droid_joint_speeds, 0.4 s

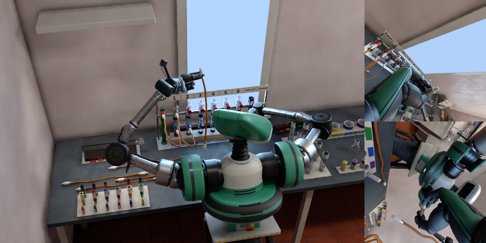R joints 113 54 -110 102 -2 85 -7, 385 -49 243, -9 98 -14, -100 -10 0, 37, tips 15 21 124, 23 73 125, 6 73 125, -10 40 66, -21 39 60. L joints 138 69 -77 117 -68 52 -47, 455 90 561, 19 -98 4, -82 -14 56, 9, tips 13 -30 125, 25 -53 126, 6 -54 125, -10 -43 56, -22 -42 51. Torso joints 175. Base. Camera -1066 408 1520, 78 -12 -62, -17 -99 -2

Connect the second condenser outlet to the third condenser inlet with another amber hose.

[0.00, 0.00, 0.00, 0.00, 0.00, 0.00, 0.00, 0.62, 0.000, 0.000, 0.000, 0.000, 0.000, 0.000, 0.000, 0.000, 0.000, 0.000, 0.000, 0.000, 0.000, 0.000, 0.000, 0.00, 0.00, 0.00, 0.00, 0.00, 0.00, 0.00, 1.00, 0.000, 0.000, 0.000, 0.000, 0.000, 0.000, 0.000, 0.000, 0.000, 0.000, 0.000, 0.000, 0.000, 0.000, 0.000, 0.000, 0.000, 0.000, 0.000]
